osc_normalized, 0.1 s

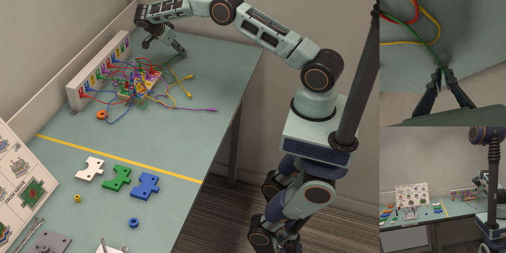R 612 -267 967, -30 -55 -78, 88 -48 0, 10. Base. Camera 26 1138 1928, 27 -69 -68, -93 -36 0

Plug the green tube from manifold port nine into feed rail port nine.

[-0.008, 0.005, 0.113, 0.013, 0.002, 0.041, 1.00, 0.000, 0.000, 0.000]
